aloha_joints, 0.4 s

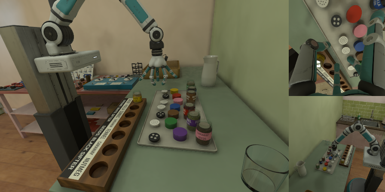R joints -7 39 105 0 37 89, 579 60 150, 0 0 -100, 14 -99 0, 64, tips 0 -41 147, 109 -36 133, 24 32 146, -23 32 146, -109 -36 132. Torso joints 871. Base. Camera 646 -690 390, -19 90 -40, 98 17 -9
[-0.115, 0.672, 1.835, -0.005, 0.637, 1.551, 0.41, 0.000, -0.041, 0.147, 0.109, -0.036, 0.133, 0.024, 0.032, 0.146, -0.023, 0.032, 0.146, -0.109, -0.036, 0.132, 0.871, 0.000, 0.000, 0.000]

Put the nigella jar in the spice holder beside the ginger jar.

[-0.147, 0.896, 1.436, -0.003, 0.804, 1.719, 0.41, 0.000, -0.041, 0.147, 0.113, -0.037, 0.128, 0.024, 0.033, 0.146, -0.023, 0.033, 0.146, -0.113, -0.037, 0.128, 0.871, 0.000, 0.000, 0.000]
